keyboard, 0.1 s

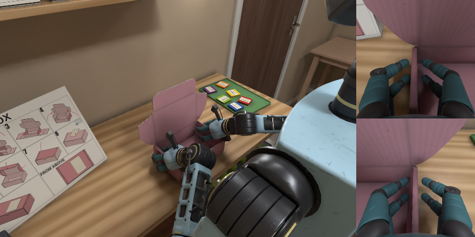R 109 616 717, -53 62 58, 74 0 67, 25, tips 19 -21 130, 19 20 130, -19 19 130, -19 -22 130. L -53 617 571, -54 62 57, 74 3 67, 24, tips 19 20 130, 19 -21 131, -19 -19 130, -19 21 130. Base. Camera 659, 0 61 79, 100 -1 0

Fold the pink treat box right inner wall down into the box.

R> d1 r12 s1 k1 l2 z20 thumb 0 -9 0 index 0 10 0 middle 0 9 0 ring 0 -12 0 L> d1 r15 s2 k1 l1 z20 thumb 0 9 -1 index 0 -9 0 middle 0 -9 -1 ring 0 9 0
